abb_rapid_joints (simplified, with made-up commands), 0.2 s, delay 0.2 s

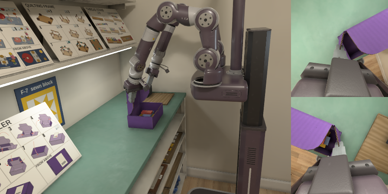R joints -3 11 46 97 66 12 -95, 464 -124 182, 33 21 -92, 57 -82 1, 2. L joints 1 0 63 87 53 16 -85, 461 146 182, 34 -22 -92, -57 -82 -2, 2. Torso joints 820. Base. Camera -45 1172 561, 36 -88 -31, -93 -36 -8
T_ROB_R: MoveAbsJ [-3.0,10.7,46.3,97.4,65.7,12.4,-94.7], v10, fine, tool0;
T_ROB_R: g_MoveTo 1.9;
T_ROB_L: MoveAbsJ [0.9,0.5,62.6,86.8,52.7,16.2,-85.1], v10, fine, tool0;
T_ROB_L: g_MoveTo 1.8;
Set_torso [820.3];
Set_base [0.0,0.0,0.0];

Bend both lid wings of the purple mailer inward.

T_ROB_R: MoveAbsJ [-2.6,10.4,46.9,96.9,65.2,13.1,-96.4], v20, fine, tool0;
T_ROB_R: g_MoveTo 0.0;
T_ROB_L: MoveAbsJ [1.4,0.5,62.9,86.0,52.1,17.2,-86.6], v20, fine, tool0;
T_ROB_L: g_MoveTo 0.1;
